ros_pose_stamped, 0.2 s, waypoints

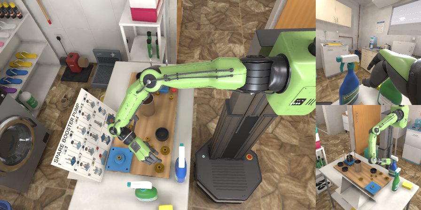R 213 -496 236, 8 63 -77, 83 38 40, 19, tips 15 23 124, 15 70 125, 6 43 75, -10 40 66. Base. Camera 535 -422 1169, -54 -8 -84, -4 100 -7
pose: {position: {x: 0.2130, y: -0.4958, z: 0.2359}, orientation: {x: -0.460, y: -0.822, z: -0.311, w: 0.126}}
gripper: {position: 0.0190}
thumb: {thumb_x: 0.0151, thumb_y: 0.0228, thumb_z: 0.1242}
index: {index_x: 0.0151, index_y: 0.0703, index_z: 0.1251}
middle: {middle_x: 0.0064, middle_y: 0.0434, middle_z: 0.0746}
ring: {ring_x: -0.0099, ring_y: 0.0402, ring_z: 0.0664}
base: {forward: 0.0000, left: 0.0000, turn_left: 0.000}

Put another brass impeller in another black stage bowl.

pose: {position: {x: 0.1832, y: -0.4798, z: 0.1944}, orientation: {x: -0.455, y: -0.847, z: -0.258, w: 0.097}}
gripper: {position: 0.0189}
thumb: {thumb_x: 0.0147, thumb_y: 0.0229, thumb_z: 0.1243}
index: {index_x: 0.0154, index_y: 0.0705, index_z: 0.1256}
middle: {middle_x: 0.0063, middle_y: 0.0438, middle_z: 0.0744}
ring: {ring_x: -0.0099, ring_y: 0.0401, ring_z: 0.0666}
